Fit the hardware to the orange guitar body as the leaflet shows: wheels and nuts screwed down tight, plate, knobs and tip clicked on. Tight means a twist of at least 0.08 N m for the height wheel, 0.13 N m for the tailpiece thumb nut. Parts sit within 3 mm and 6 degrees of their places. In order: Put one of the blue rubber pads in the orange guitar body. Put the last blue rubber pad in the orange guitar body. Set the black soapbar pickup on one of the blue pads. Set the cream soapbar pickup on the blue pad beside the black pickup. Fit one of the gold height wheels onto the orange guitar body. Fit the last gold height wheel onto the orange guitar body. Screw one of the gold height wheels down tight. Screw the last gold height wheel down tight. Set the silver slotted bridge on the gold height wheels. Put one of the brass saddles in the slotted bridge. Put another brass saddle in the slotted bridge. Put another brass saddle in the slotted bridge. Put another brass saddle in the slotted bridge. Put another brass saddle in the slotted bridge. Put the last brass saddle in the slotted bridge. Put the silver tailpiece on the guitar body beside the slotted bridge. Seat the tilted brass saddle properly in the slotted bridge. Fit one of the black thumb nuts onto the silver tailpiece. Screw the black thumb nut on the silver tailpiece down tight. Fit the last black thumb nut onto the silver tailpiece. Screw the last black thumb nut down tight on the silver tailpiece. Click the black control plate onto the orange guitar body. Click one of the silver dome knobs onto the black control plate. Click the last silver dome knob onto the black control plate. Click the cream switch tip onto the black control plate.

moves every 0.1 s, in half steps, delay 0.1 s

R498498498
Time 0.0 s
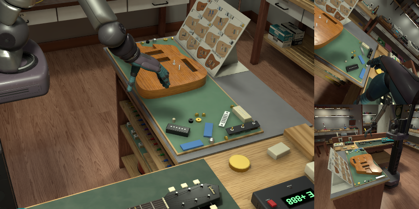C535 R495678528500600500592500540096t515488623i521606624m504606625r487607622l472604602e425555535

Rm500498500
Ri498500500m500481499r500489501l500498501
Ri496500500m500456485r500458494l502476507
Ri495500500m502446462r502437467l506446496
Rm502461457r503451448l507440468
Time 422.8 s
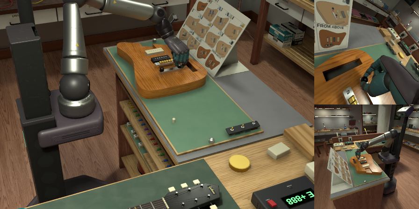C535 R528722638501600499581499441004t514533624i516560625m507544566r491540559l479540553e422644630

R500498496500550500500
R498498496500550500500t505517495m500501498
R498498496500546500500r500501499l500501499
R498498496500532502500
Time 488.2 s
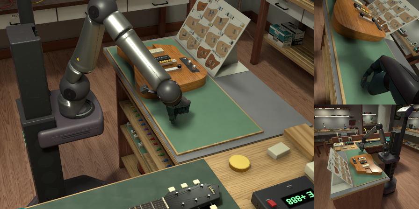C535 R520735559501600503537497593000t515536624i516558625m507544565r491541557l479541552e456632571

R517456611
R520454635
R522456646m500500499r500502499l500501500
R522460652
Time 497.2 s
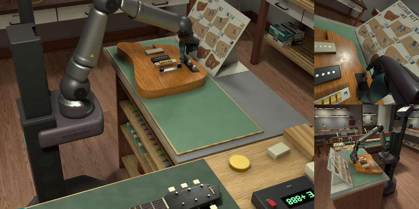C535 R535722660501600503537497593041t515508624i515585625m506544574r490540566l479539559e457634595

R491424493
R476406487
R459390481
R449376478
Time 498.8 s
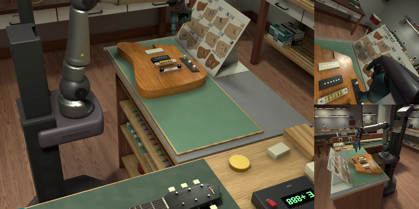C535 R524686655501600503537497593041t515508624i515585625m506544574r490540566l478539559e439627586

hold
hold
hold
hold
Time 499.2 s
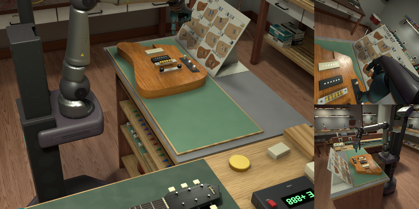C535 R524686655501600503537497593041t515508624i515585625m506544574r490540566l478539559e439627586

done
